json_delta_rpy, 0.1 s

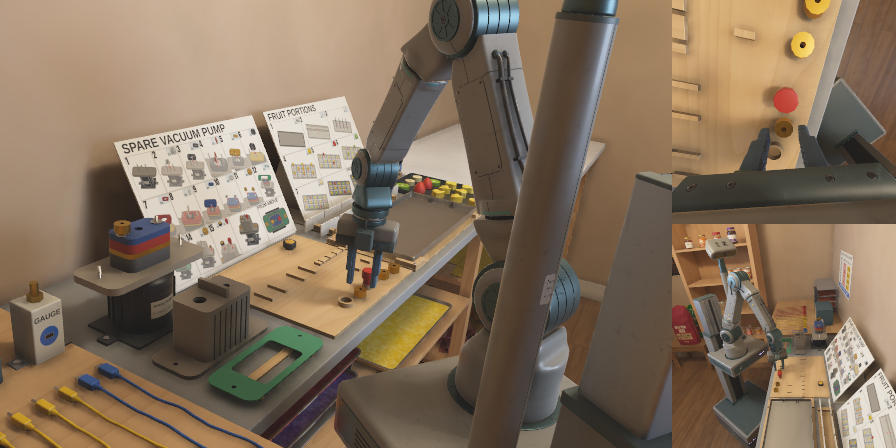R 437 33 47, 0 0 -100, -64 -77 -1, 35. Base. Camera -482 594 563, 82 -44 -35, -44 -89 9

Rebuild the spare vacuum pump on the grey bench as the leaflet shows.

{"arm": {"position": {"x": 0.1, "y": 0.0, "z": -6.0}}}
